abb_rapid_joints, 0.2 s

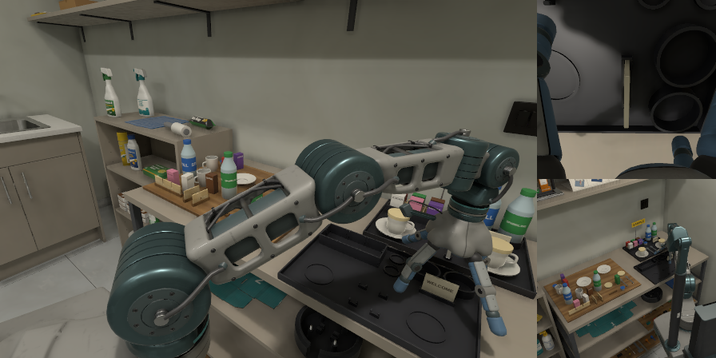R joints 16 1 57 40 -1 83 10, 726 -196 912, 0 0 -100, 90 -44 0, 160, tips 0 -93 157, 124 0 138, 0 93 158, -123 0 139. Torso joints 548. Base. Camera 167 -347 1319, 54 75 -39, 82 -57 3
MoveAbsJ [16.1,0.6,56.7,40.4,-0.9,82.8,10.5], vmax, fine, tool0;
g_MoveTo 160.4;
Set_thumb [0.0,-93.2,157.5];
Set_index [124.3,0.0,137.9];
Set_middle [0.0,93.1,157.6];
Set_ring [-123.4,0.0,138.7];
Set_torso [548.3];
Set_base [0.0,0.0,0.0];

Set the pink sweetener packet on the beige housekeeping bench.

Set_thumb [0.0,-93.5,157.4];
Set_index [124.5,0.0,138.0];
Set_middle [0.0,93.2,157.0];
Set_ring [-124.0,0.0,138.6];
